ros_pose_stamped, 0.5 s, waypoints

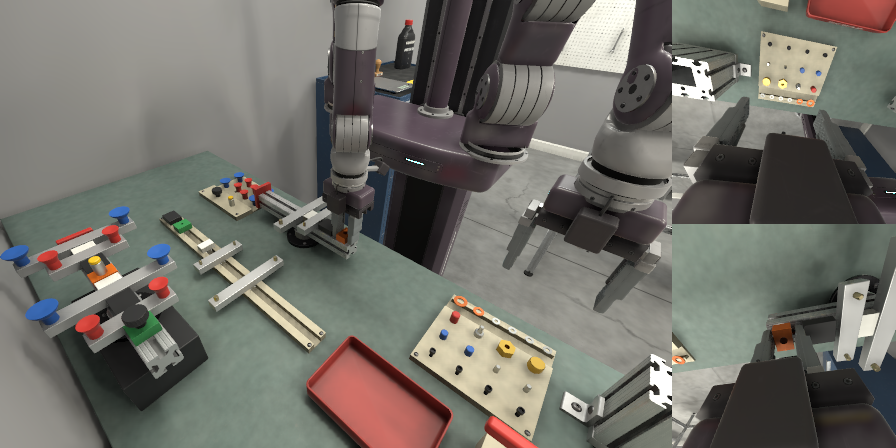R 305 17 82, 0 0 -100, 1 -100 0, 32. L 320 371 218, 0 1 -100, 0 -100 -1, 94. Base. Camera 710 333 501, -60 -51 -61, -66 75 3
right_pose: {position: {x: 0.3048, y: 0.0175, z: 0.0821}, orientation: {x: -1.000, y: -0.005, z: -0.001, w: 0.001}}
right_gripper: {position: 0.0317}
left_pose: {position: {x: 0.3203, y: 0.3710, z: 0.2184}, orientation: {x: -1.000, y: 0.000, z: -0.001, w: 0.003}}
left_gripper: {position: 0.0940}
base: {forward: 0.0000, left: 0.0000, turn_left: 0.000}

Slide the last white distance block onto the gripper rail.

right_pose: {position: {x: 0.3475, y: -0.0360, z: 0.1208}, orientation: {x: -1.000, y: -0.005, z: -0.001, w: 0.002}}
left_pose: {position: {x: 0.3200, y: 0.3710, z: 0.2185}, orientation: {x: -1.000, y: 0.000, z: -0.001, w: 0.004}}
base: {forward: -0.0001, left: 0.0001, turn_left: 0.000}
